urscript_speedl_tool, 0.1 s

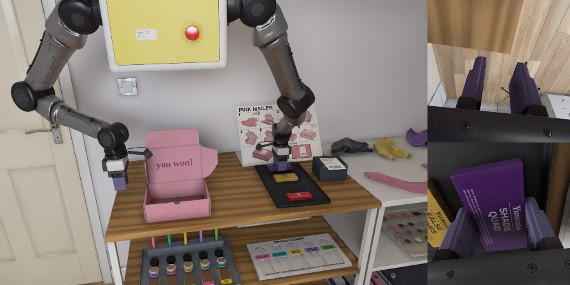R 291 646 1307, 1 100 0, -12 0 99, 55. L -328 500 907, 0 100 0, 13 0 -99, 30. Base. Camera 677, -1 37 93, 100 3 0

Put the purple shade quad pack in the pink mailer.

speedl(in_tool([0.079, -0.089, -0.161, 0.00, 0.00, 0.00]), a=5) # right
rq_move(114) # right
speedl(in_tool([0.000, 0.000, 0.000, 0.00, 0.00, 0.00]), a=5) # left
rq_move(173) # left
set_base([0.000, 0.000, 0.00])
